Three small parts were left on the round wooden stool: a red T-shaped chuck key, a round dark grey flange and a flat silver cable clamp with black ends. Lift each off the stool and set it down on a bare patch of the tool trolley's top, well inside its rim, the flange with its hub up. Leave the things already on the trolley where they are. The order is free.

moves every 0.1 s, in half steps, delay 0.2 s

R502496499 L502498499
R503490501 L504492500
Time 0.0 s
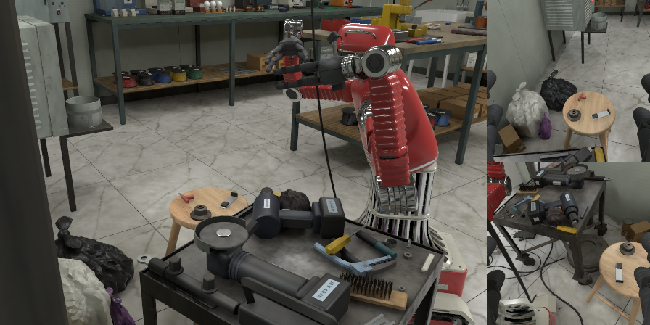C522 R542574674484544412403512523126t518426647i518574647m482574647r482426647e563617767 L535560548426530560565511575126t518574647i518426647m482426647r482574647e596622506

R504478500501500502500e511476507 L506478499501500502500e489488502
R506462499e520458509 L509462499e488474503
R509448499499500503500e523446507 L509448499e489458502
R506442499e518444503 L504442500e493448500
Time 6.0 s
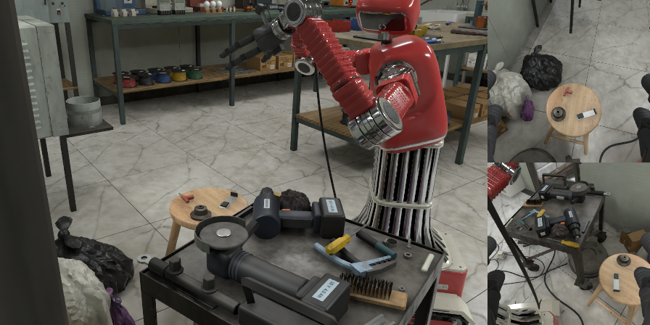C522 R542546674484545412403512523126t518426647i518574647m482574647r482426647e575586768 L501554581441558556568498573126t518574647i518426647m482426647r482574647e579578511

L483530506494494494500e505484497
L483536503494494494500e505486497
L479540501495494492500e502486499
L481534500495492492500e502486499
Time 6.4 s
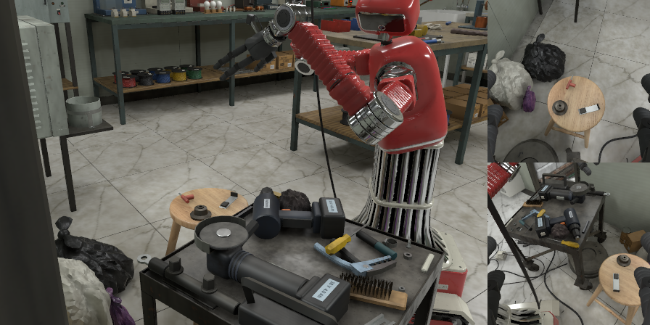C522 R542546674484545412403511523126t518426647i518574647m482574647r482426647e574586768 L497560583442563552565498576126t518574647i518426647m482426647r482574647e579575511

L486534497496492493500e505488497
L485538495496494493500e507490496
L486536492496494493500e507490496
L488534489494492494500e507490496
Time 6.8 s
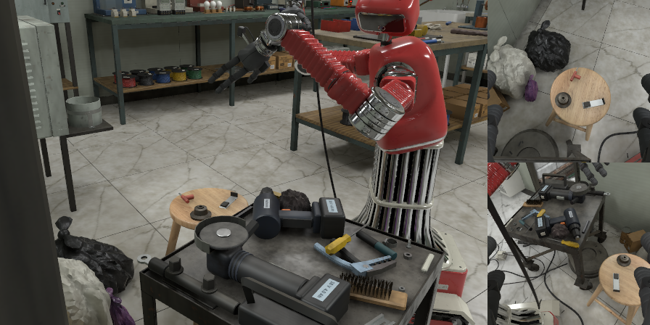C522 R542546674484545412403512523126t518426647i518574647m482574647r482426647e574586768 L492571583444569546561497579126t518574647i518426647m482426647r482574647e579572511

L490534488494492494500e505492497
L490536488496494493500e505496497
L493534488497494495500e505496497
L494532487497492495500e507496496
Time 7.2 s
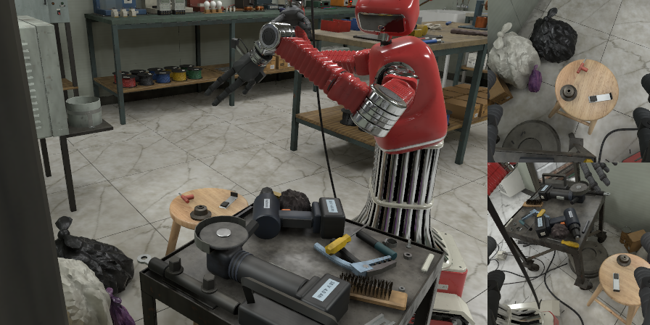C522 R542546674484545412403512523126t518426647i518574647m482574647r482426647e574586768 L489579580445573540557497582126t518574647i518426647m482426647r482574647e580570510

L496530486497492495500e505494497
L495530484497494495500e505494497
L498526485498494497500e505496497
Re498500501 L498526485498494497500e506496499
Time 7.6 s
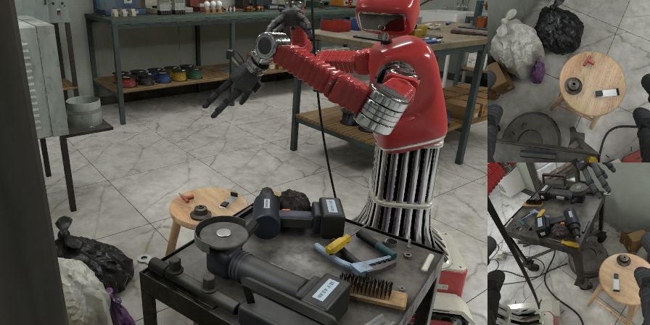C522 R542546674484545412403512523126t518426647i518574647m482574647r482426647e575586768 L488586577446576536552497585126t518574647i518426647m482426647r482574647e581569510

L499524487498496497500e505498497
L499520487498496497500e502498496
L500518488498496497500e502498496
L500516488498496497500e502498496
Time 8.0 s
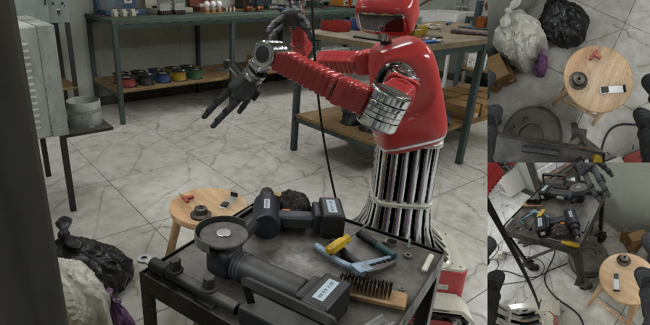C522 R542546674484545412403512523126t518426647i518574647m482574647r482426647e575586768 L487592574447578533549496587126t518574647i518426647m482426647r482574647e583568509

Re498502501 L499516491498496497500e503496498
L500512493
L501508494499498498500
L503506493
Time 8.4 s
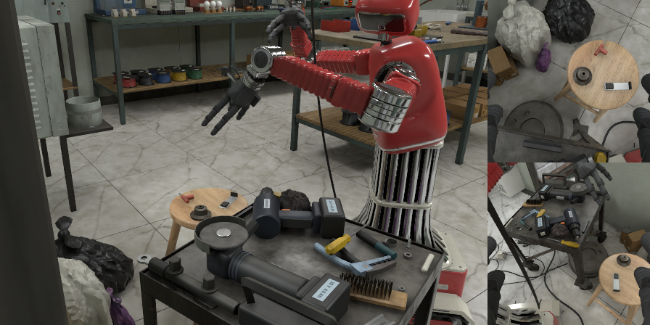C522 R542547674484545412403512523126t518426647i518574647m482574647r482426647e575586768 L487597572448580530546497589126t518574647i518426647m482426647r482574647e583568509

L501504494500498500500
L501502497
L502500499
hold
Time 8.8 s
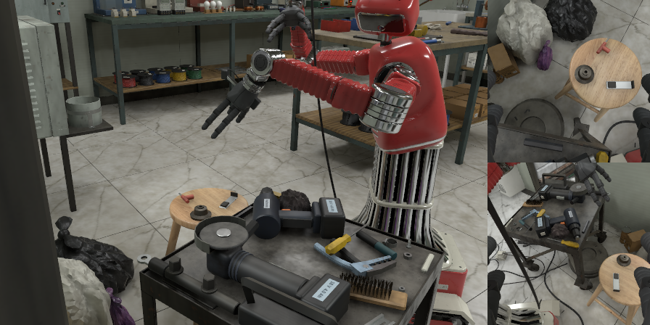C522 R542546674484545412403512523126t518426647i518574647m482574647r482426647e575586768 L486599571448580529545497589126t518574647i518426647m482426647r482574647e584568509

hold
hold
hold
hold
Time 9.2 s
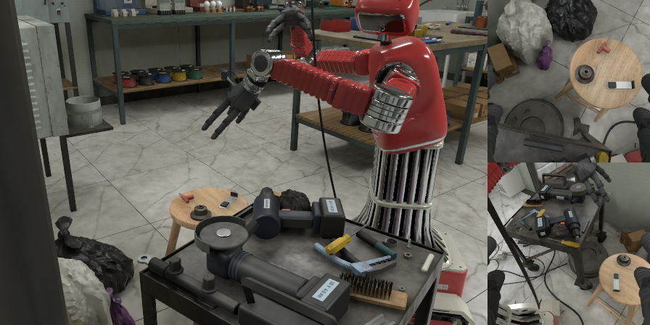C522 R542546674484545412403512523126t518426647i518574647m482574647r482426647e575586768 L487599571448580529545497589126t518574647i518426647m482426647r482574647e584568509

L502494499
L503492498
hold
hold
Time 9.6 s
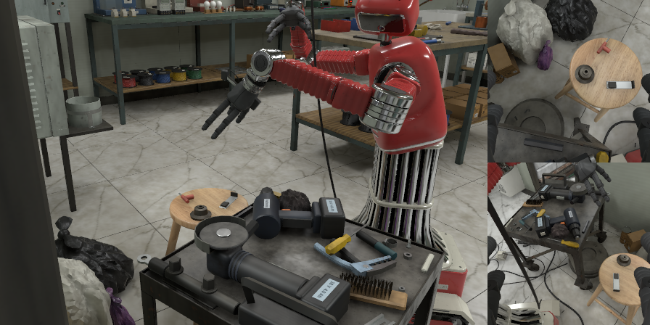C522 R542546674484545412403512523126t518426647i518574647m482574647r482426647e575586768 L487599571448580529545497589126t518574647i518426647m482426647r482574647e584568509

hold
L496514509499498498500t500496500i500504500m500504500r500496500
L490534518497498495500t500494502i500509503m500509503r500491503
L482556528495496489500t500499500i500501500m500501500r500499500e463490516
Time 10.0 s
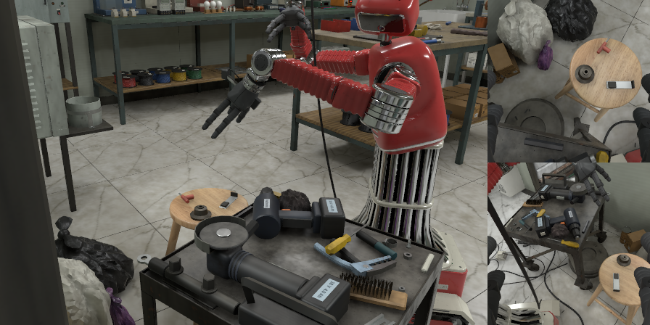C522 R542546674484545412403512523126t518426647i518574647m482574647r482426647e575586768 L487598570448580529545497589126t518574647i518426647m482426647r482574647e584568509

L478566533495492484500t500498499i500502499m500502499r500498499e449484525
L476570537494492483500t500498499i500501499m500501499r500499499
L477574538493492481500t500495499i500504499m500504499r500496499
L477576538493492481500t500493500i500504500m500504500r500496500
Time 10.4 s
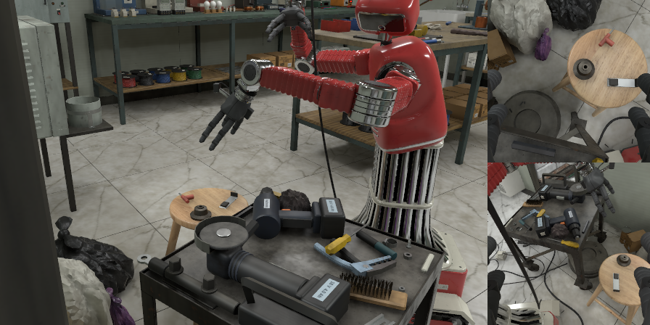C522 R542546674484545412403512523126t518426647i518574647m482574647r482426647e575586768 L483611577454586525541496591123t518570647i518431647m482431647r482569647e577566512

L478574537491492482500t500495500i500505500m500505500r500495500
L478572537491490482500t500493500i500507500m500507500r500493500
L477574538493490481500t500492500e434502560
L476574537493492481500t500492500i500507500m500507500r500493500
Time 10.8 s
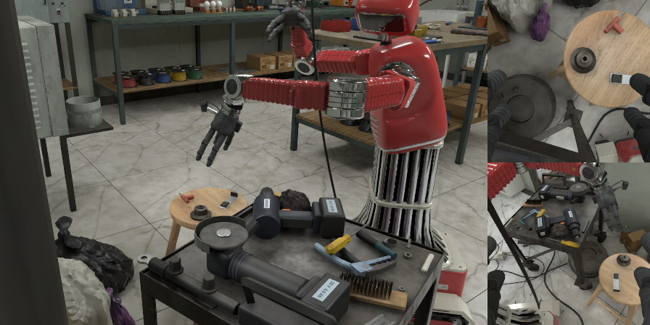C522 R542546674484545412403512523126t518426647i518574647m482574647r482426647e575586768 L478626583465592518536496593111t518563647i518435647m482435647r482564647e563566522

L474572538491492482500t500493500
L475576539493492481500t500494500i500507500m500507500r500493500
L477574538493492481500t500495500
L477576538493490481500t500495500i500507500m500507500r500493500
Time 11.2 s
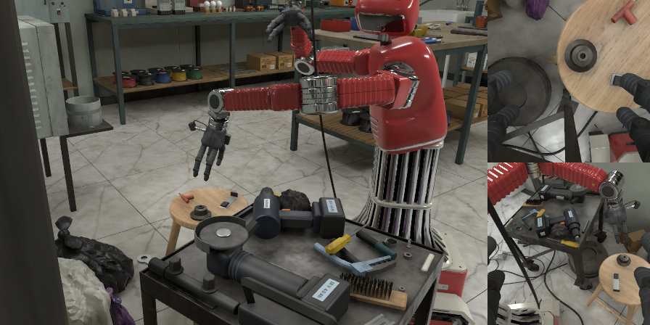C522 R542546674484545412403512523126t518426647i518574647m482574647r482426647e575586768 L472645592479597509528497596093t518553647i518444647m482444647r482556647e549568536

L476576537491490482500t500494500
L478576533492492484500t500494499i500507500m500507500r500493500
L482572528493494485500t500494497
L488562519495494489500t500494495i500508496m500508496r500492496
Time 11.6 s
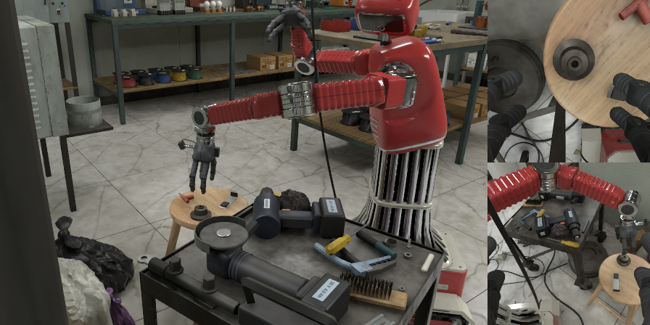C522 R542546674484545412403512523126t518426647i518574647m482574647r482426647e575586768 L467662600494600503521499598080t518547647i518450647m482450647r482550647e538576553

L495544508t500495493i500505497m500505497r500495497
L498520501i500505495m500505495r500495495
L500504500t500497499i500504500m500504500r500496500
Lt500491500i500514499m500514499r500486499
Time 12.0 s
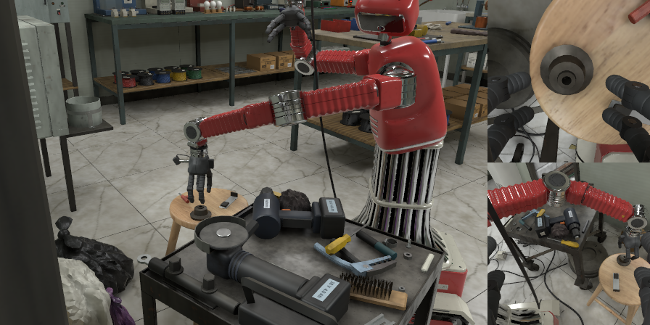C522 R542546674484545412403512523126t518426647i518574647m482574647r482426647e575586768 L465674603501600500518500598064t518539640i518459644m482459644r482541644e533586567

Lt500500499i500502496m500502496r500498496
L502498499t500498501i500505498m500505498r500495498
L501512497t500494499i500511496m500511496r500489496
L500532496t500502500i500496500m500496500r500504500
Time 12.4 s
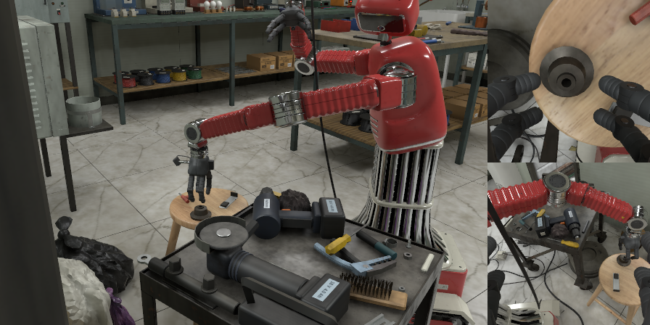C522 R542546674484545412403512523126t518426647i518574647m482574647r482426647e575586768 L465675603500600500518500598050t518533640i518467642m482467642r482533642e533586568

L500552496t500499500i500503498m500503498r500497498
L500560500t500508501i500490499m500490499r500510499
L500556500t500502501i500498499m500498499r500502499
L500542500t500496499i500505498m500505498r500495498
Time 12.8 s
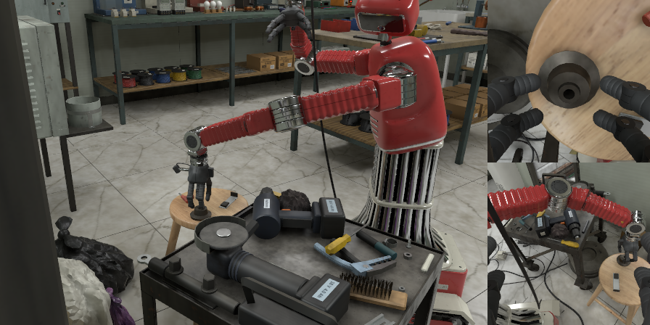C522 R542546674484545412403512523126t518426647i518574647m482574647r482426647e575586768 L465681603500600500518500598050t518534639i518468640m482468640r482532640e533591570

L502524499t500501501i500499500m500498500r500502500
L503518501t500502499i500496500m500496500r500504500
L503524501i500494500m500495500r500504500
L503526501t500502498i500496500m500497500r500502500
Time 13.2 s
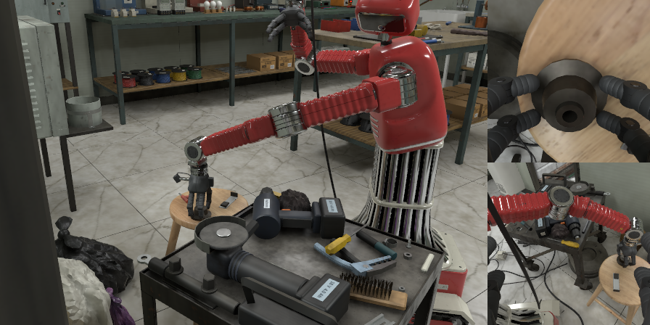C522 R542546674484545412403511523126t518426647i518574647m482574647r482426647e575586768 L465690603500600500518500598052t518535640i518466638m482465638r482536638e534597574

Li500498500
L503512498t500494497i500508499m500509499r500491499
Lt500483494i500524494m500525494r500475494
Lt500474489i500537486m500538486r500462486
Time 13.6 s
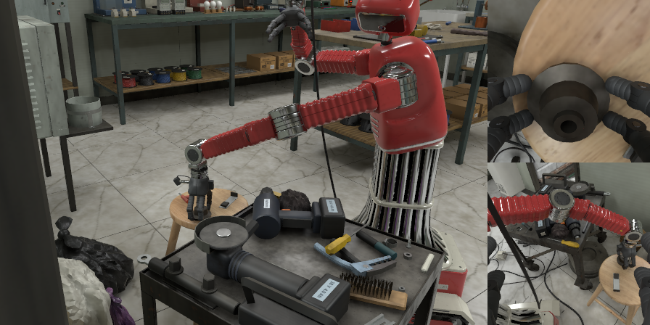C522 R542546674484545412403512523126t518426647i518574647m482574647r482426647e575586768 L465693603500600500518500598062t518538638i518460638m482459638r482541638e534599576

Lt500472488i500540483m500542483r500458483
Lt500473489i500539484
hold
Lt500477490i500536485m500538485r500462485
L504508500i500537485m500539485r500461485
